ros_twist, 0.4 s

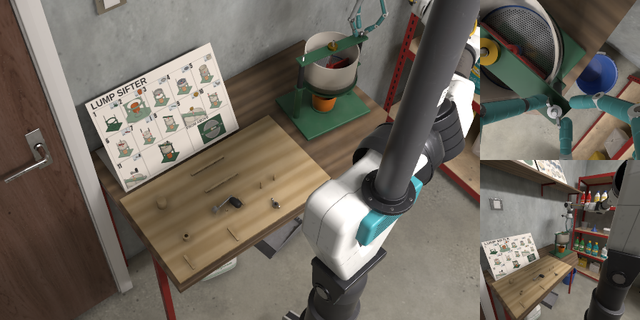R 522 -666 288, 0 1 -100, 0 -100 -1, 26, tips 0 -22 200, 16 10 200, -9 14 198. Base. Camera -273 545 1543, 44 -40 -81, -67 -74 0

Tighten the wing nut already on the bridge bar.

twist: {linear: {x: 0.000, y: -0.001, z: 0.000}, angular: {x: 0.01, y: 0.01, z: -0.11}}
gripper: {position: 0.026}
thumb: {thumb_x: 0.000, thumb_y: 0.004, thumb_z: -0.003}
index: {index_x: 0.000, index_y: 0.000, index_z: 0.000}
middle: {middle_x: -0.012, middle_y: -0.002, middle_z: 0.002}
cmd_vel: {linear: {x: 0.000, y: 0.000}, angular: {z: 0.000}}
